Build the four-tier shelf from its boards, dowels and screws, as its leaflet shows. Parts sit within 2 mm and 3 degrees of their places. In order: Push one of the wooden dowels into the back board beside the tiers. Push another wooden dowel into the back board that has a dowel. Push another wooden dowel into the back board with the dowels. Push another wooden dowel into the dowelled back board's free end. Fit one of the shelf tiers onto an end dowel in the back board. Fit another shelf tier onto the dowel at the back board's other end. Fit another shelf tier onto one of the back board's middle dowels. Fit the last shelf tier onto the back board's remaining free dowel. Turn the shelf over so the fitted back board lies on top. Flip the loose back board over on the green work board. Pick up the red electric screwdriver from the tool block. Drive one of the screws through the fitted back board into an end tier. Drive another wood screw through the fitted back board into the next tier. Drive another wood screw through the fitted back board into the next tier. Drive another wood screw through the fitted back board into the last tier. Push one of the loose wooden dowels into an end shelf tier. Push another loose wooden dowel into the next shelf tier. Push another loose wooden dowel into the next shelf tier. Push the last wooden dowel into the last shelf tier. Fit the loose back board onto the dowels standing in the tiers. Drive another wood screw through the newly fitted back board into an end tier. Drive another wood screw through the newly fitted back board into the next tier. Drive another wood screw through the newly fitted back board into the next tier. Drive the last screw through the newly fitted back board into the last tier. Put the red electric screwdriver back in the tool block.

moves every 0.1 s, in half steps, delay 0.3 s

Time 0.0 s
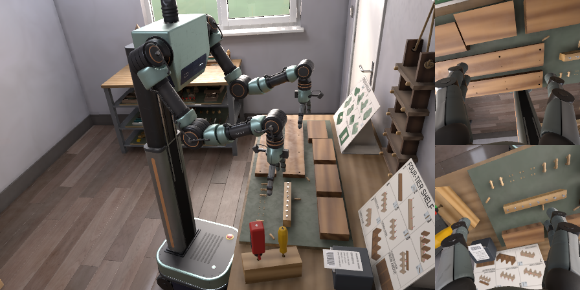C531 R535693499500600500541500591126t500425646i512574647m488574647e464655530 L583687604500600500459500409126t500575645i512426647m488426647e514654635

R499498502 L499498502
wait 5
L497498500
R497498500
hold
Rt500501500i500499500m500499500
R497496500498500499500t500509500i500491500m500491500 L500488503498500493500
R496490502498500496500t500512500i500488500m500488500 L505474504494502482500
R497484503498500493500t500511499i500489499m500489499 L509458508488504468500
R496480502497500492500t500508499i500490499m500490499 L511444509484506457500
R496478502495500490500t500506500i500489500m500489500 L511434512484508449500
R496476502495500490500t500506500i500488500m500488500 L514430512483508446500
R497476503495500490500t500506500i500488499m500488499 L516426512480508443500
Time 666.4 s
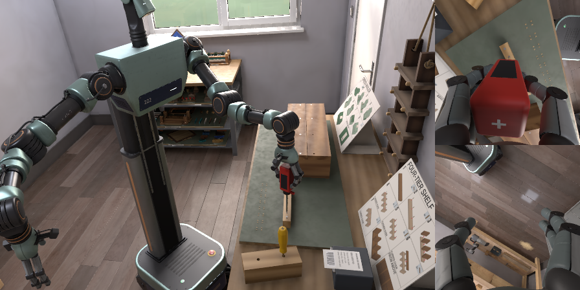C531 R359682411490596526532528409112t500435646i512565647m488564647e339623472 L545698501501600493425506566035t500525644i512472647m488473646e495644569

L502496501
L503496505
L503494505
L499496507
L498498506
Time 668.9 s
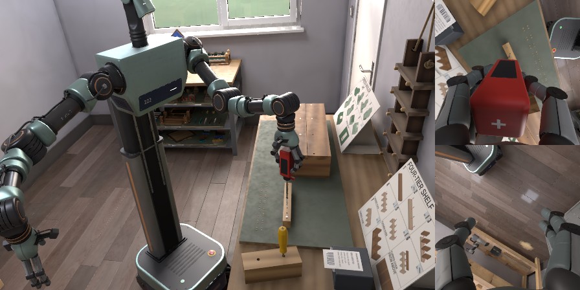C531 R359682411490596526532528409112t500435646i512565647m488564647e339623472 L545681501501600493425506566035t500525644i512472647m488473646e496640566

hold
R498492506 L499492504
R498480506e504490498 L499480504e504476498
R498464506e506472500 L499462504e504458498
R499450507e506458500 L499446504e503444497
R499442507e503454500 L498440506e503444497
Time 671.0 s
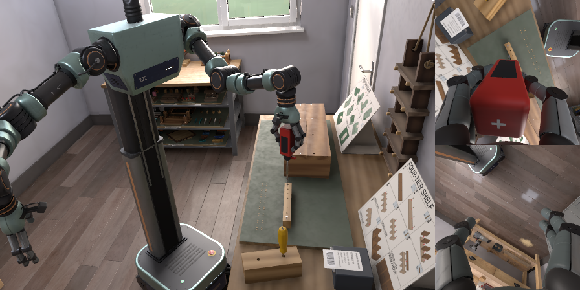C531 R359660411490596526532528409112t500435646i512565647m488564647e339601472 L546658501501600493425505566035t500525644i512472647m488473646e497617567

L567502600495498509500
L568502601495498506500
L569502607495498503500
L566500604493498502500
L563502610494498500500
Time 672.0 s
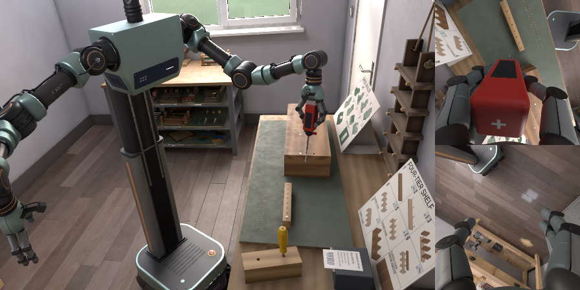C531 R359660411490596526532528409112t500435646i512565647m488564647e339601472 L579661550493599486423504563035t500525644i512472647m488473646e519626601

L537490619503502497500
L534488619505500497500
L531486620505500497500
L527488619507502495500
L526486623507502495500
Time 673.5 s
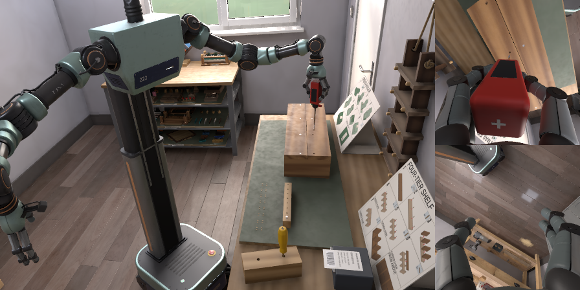C531 R359659411490596526532528409112t500435646i512565647m488564647e340601472 L598665614501600494425505566035t500525644i512472647m488473646e524622646

hold
hold
hold
hold
hold
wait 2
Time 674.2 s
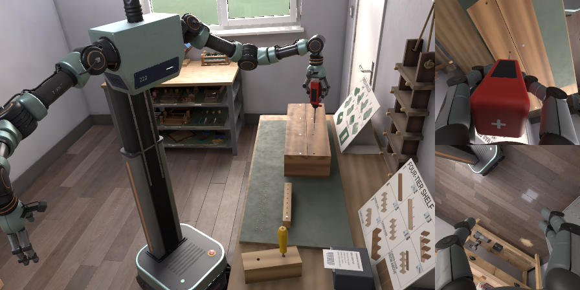C531 R359659411490596526532528409112t500435646i512565647m488564647e340601472 L598665614501600494425505566035t500525644i512472647m488473646e524622646

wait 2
L497496500
L494500498
L491502495
L490504496
L493504499
L497504500
L497506500
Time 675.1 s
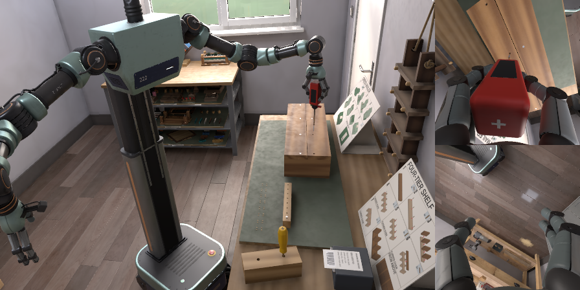C531 R359659411490596526532528409112t500435646i512565647m488564647e339601472 L597666613502600494425505566035t500525644i512472647m488473646e524623646

L499506502
L497506503
L497506503
L496506502
L496506502
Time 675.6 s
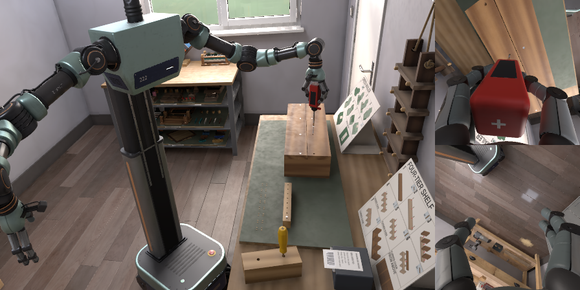C531 R359659411490596526532528409112t500435646i512565647m488564647e339601472 L597669613502600494425505566035t500525644i512472647m488473646e523624646

L497506503
L499508502
L499506502
L499506502
L497506503
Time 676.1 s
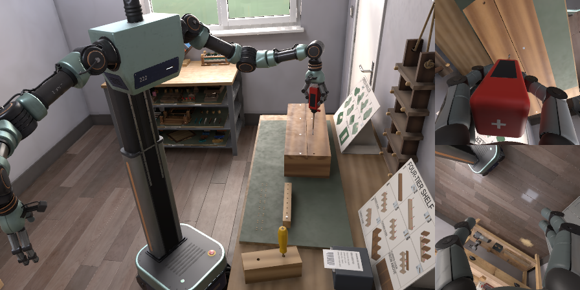C531 R359659411490596526532528409112t500435646i512565647m488564647e339601472 L597671613501600494425505566035t500525644i512472647m488473646e523625646

L497506503
L497506503
L499506502
L499506502
L497504500
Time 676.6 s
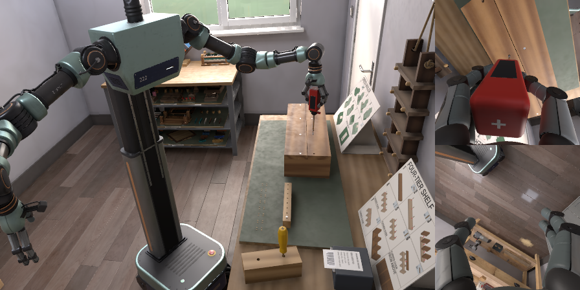C531 R359659411490596526532528409112t500435646i512565647m488564647e339601472 L597674613501600494425505566035t500525644i512472647m488473646e522625645

L496504502
L496504502
L497508503
L499510502499500502500
L500498503
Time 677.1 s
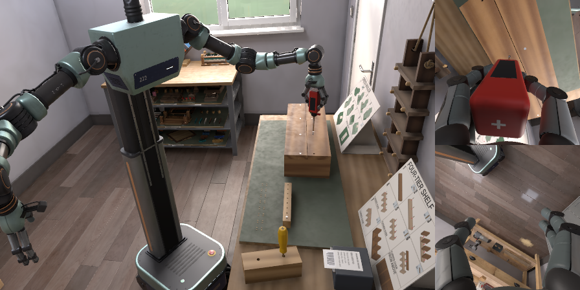C531 R359659411490596526532528409112t500435646i512565647m488564647e339601472 L597675612502600494425506566035t500525644i512472647m488473646e522626645

L500496503500500500500
L500498503
hold
hold
hold
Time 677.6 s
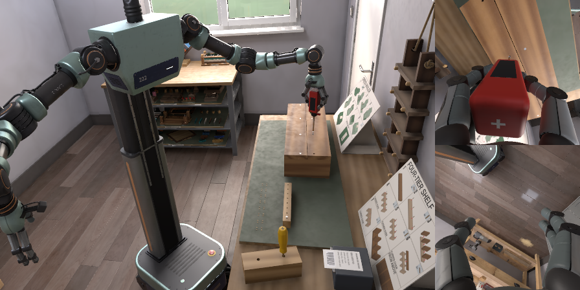C531 R359659411490596526532528409112t500435646i512565647m488564647e340601472 L597675612502600494425506566035t500525644i512472647m488473646e522626645

hold
L499504502
L499510502499500502500
L497514503
L497520503
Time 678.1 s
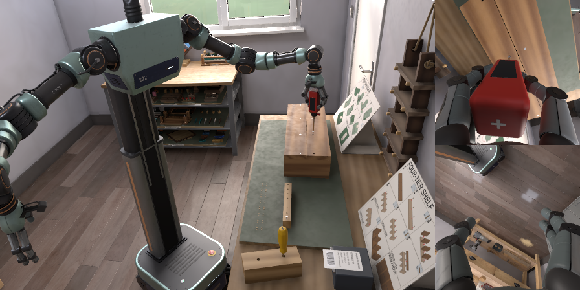C531 R359659411490596526532528409112t500435646i512565647m488564647e340601472 L597676612502600494425506566035t500525644i512472647m488473646e522626645

L500524503
L500526503
L500528503
L499530504
hold
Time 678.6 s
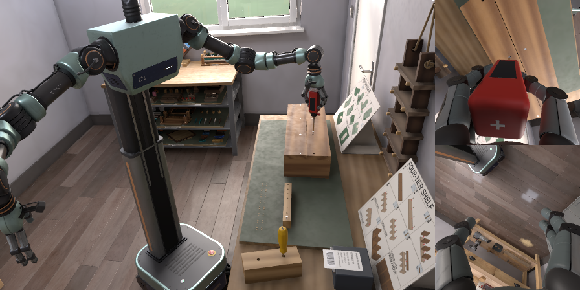C531 R358660411491596526532528409112t500435646i512565647m488564647e340601472 L597676612502600493425506566035t500524643i512472646m488473646e522626644

L499530504
hold
hold
L500530503
hold
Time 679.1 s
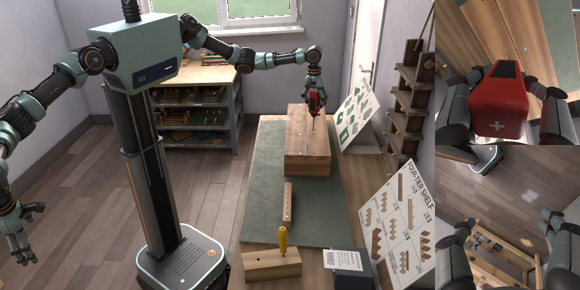C531 R358660411491596526532528409112t500435646i512565647m488564647e340602472 L597676612502600493425506565035t500524643i512472646m488473646e522626644

hold
L497530503
hold
L499530504
hold
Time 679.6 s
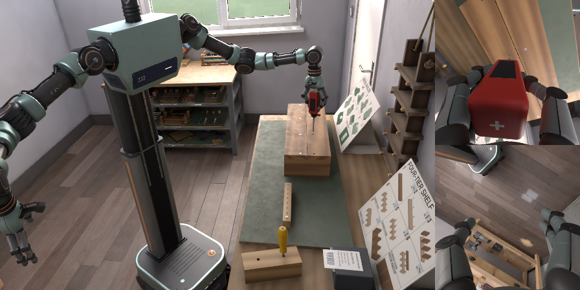C531 R358660411491596526532528409112t500435646i512565647m488564647e340602472 L597677612502600493425506565035t500524643i512472646m488473646e522626644

hold
L500530503
hold
hold
L497530503
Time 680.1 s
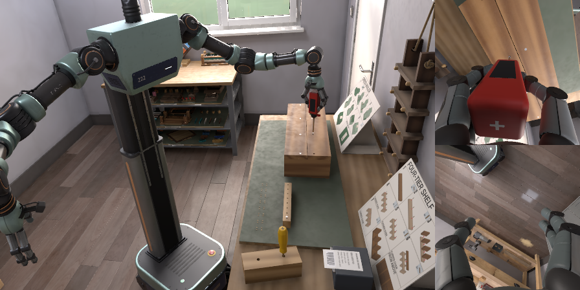C531 R358660411491596526532528409112t500435646i512565647m488564647e340602472 L597677612502600493424506565035t500524643i512472646m488473646e522626644

hold
L499530504
hold
L499530504
hold
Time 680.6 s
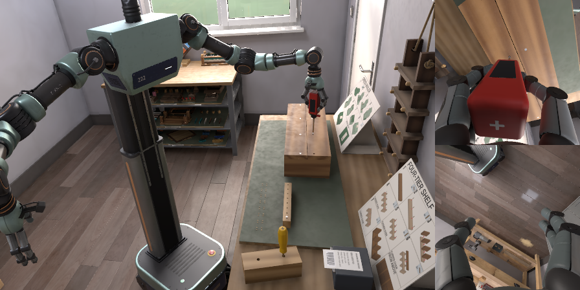C531 R358660411491596526532528409112t500435646i512565647m488564647e340601472 L597678612502600493424506565035t500524643i512472646m488473646e522626644

L499530504
L500530503
L499530502
L497530503
L499530504
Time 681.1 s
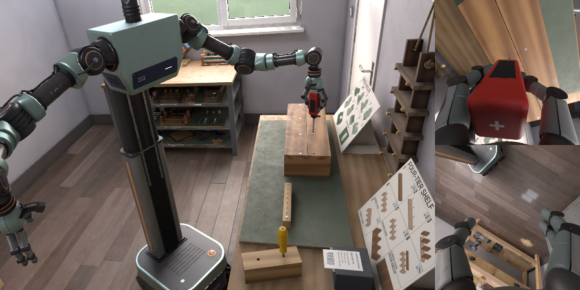C531 R358660411491596526532528409112t500435646i512565647m488564647e340601472 L597678612502600493424506565035t500524643i512472646m488473646e522626643

L499530504
L499530504
L499532504
hold
hold
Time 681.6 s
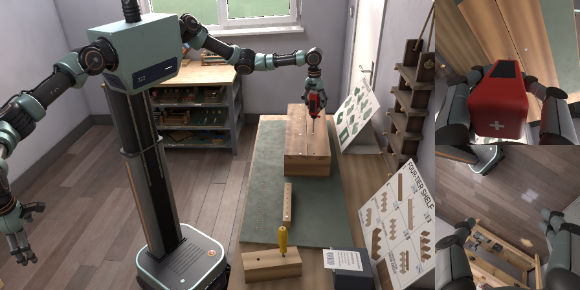C531 R358660411491596526532528409112t500435646i512565647m488564647e340601472 L597679612502600493424506565035t500524643i512472646m488473646e522626643

hold
hold
L499530502
L499530502
L499530504
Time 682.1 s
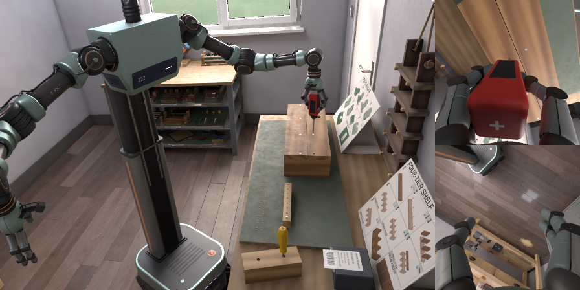C531 R358660411491596526532528409112t500435646i512565647m488564647e340601472 L597679612502600493424506565035t500524643i512472646m488473646e522626643

L499530504
L499530504
hold
L499532504
hold
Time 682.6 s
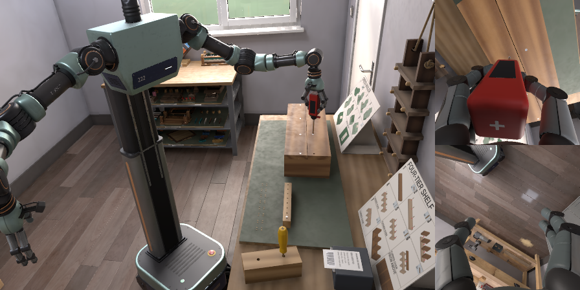C531 R358660411491596526532528409112t500435646i512565647m488564647e340601472 L597679612502600493424506565035t500524643i512472646m488473646e522627643

hold
hold
hold
L500530503
L500532503
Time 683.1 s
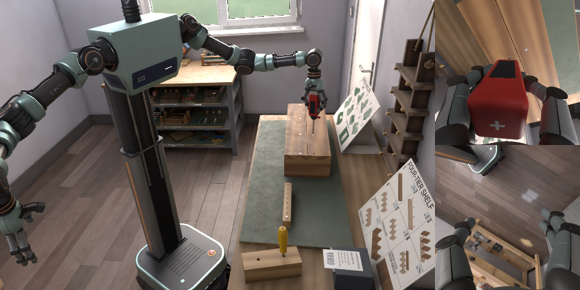C531 R358660411491596526532528409112t500435646i512565647m488564647e340601472 L597680612502600493424506564035t500524643i512472646m488473646e522627643

hold
hold
hold
hold
hold
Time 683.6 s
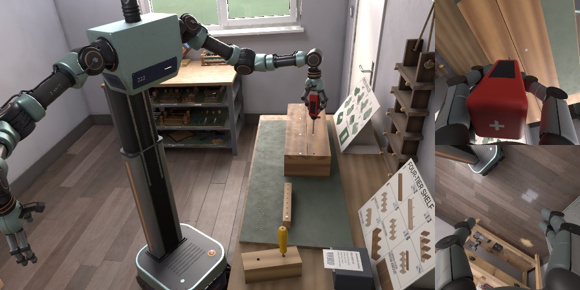C531 R358660411491596526532528409112t500435646i512565647m488564647e340601472 L597680612502600493423506564035t500524643i512472646m488473646e522627643

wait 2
R530492508494496500500 L497528503
R559486511490492499500 L497524503
R588480518486488498500 L499518504
R605476525481486497500 L502510504
R616476531476484495500 L500504503
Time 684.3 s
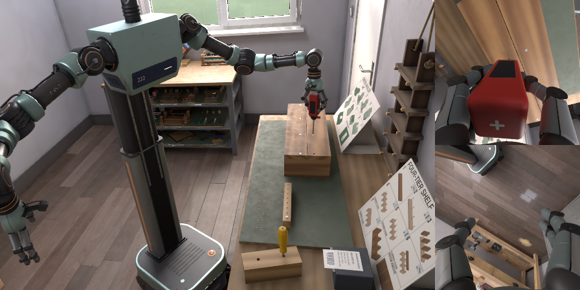C531 R363659412490597522535525409112t500435646i512565647m488564647e339601472 L597680612502600493423506564035t500524643i512472646m488473646e522627643

R619474537470484492500 L497496503
R615472538466484487500 L497488503
R615470541462482483500 L497482503
R611468543460480479500 L497478503
R608468543460480476500 L496480502
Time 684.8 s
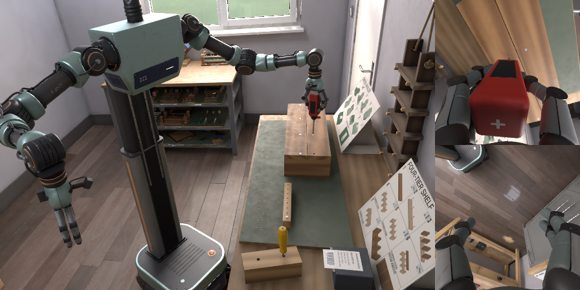C531 R393653418493600498548502412112t500435646i512565647m488564647e337599473 L597679612501600493424505565035t500525644i512472647m488473646e522627644

R608468543457480473500 L496484502
R607468542455480469500 L497490500
R604466542454478465500
R599466541453478462500
R594466539455478461500
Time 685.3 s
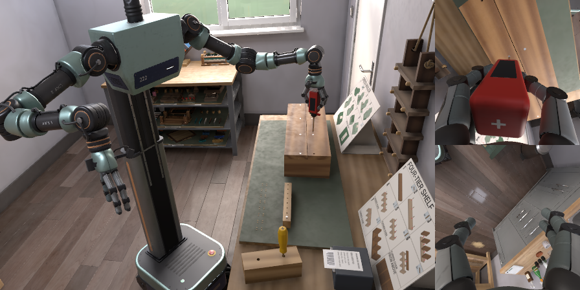C531 R423645428517591462558459429112t500435646i512565647m488564647e337603474 L597676613501600493425505566035t500525644i512472647m488473646e522626645

R586464538455478461500 L496494502
R582462537454478458500
R581460535454478458500
R580460532454478458500
R580458532454478458500
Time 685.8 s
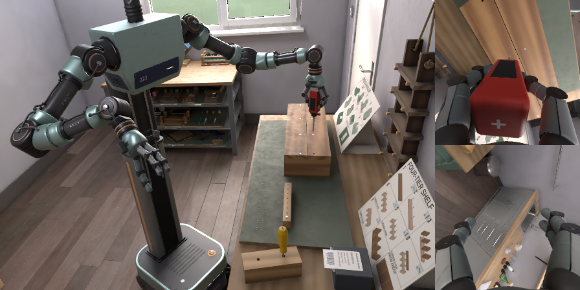C531 R449635437554557437547418466112t500435646i512565647m488564647e343628486 L597675613501600493425505566035t500525644i512472647m488473646e522626645

R567464529460484463500
R557468526465488467500
R542474518474492475500 L497496500
R528482514482496481500
R512490508489498488500
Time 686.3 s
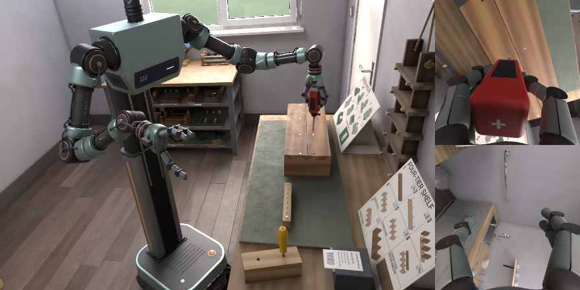C531 R469624445575511435519402505112t500435646i512565647m488564647e361653514 L597676613501600493425505566035t500525644i512472647m488473646e522626645

hold
R496498499
hold
hold
hold
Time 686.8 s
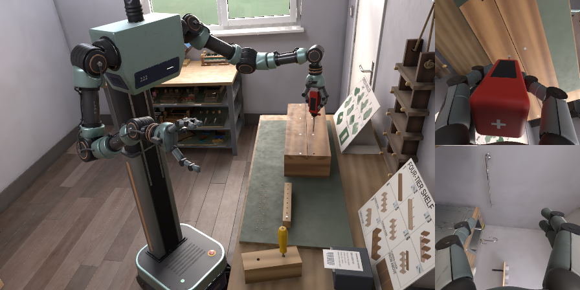C531 R473621447577498436510402515112t500435646i512565647m488564647e367657522 L597676613501600493425505566035t500525644i512472647m488473646e522626645

hold
L496494499
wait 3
B501497499
B505489495
R494500498 B512477489
B518465484
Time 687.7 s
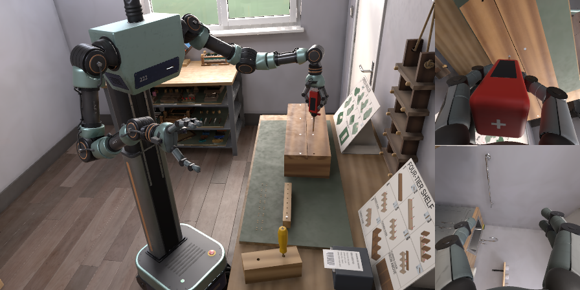C531 R473621447577498436510402514112t500435646i512565647m488564647e367657521 L597676612501600493425505566035t500525644i512472647m488473646e522626644

B523454479
B526446476
B528441473
B528441473
B527443474
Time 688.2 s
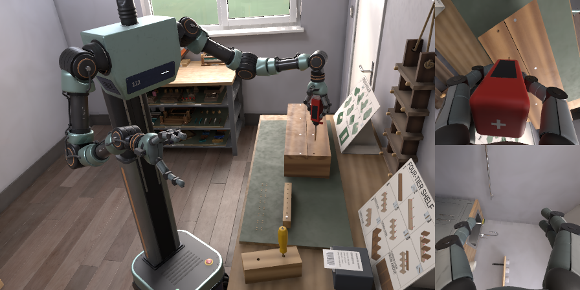C531 R459621422573499432511402514112t500435646i512565647m488564647e356656503 L592676580501600493429505570035t500525644i512472647m488473646e519626617

B526445475
B523452478
B519461481
B514473487
B508485493
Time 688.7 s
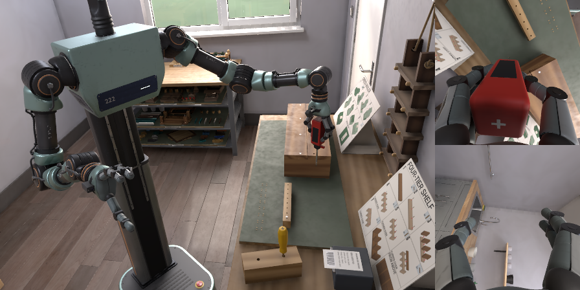C531 R433621388567498425512402513112t500435646i512565647m488564647e340657478 L581676533500600493436505576035t500525644i512472647m488473646e512626577

hold
hold
L502500513
hold
hold
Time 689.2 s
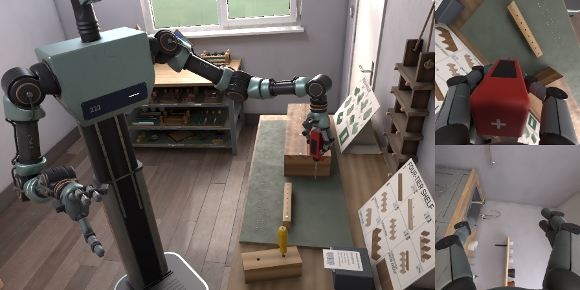C531 R426621379565498424512402512112t500435646i512565647m488564647e335657472 L577675520500600493438505578035t500525644i512472647m488473646e509626566

hold
hold
hold
hold
hold
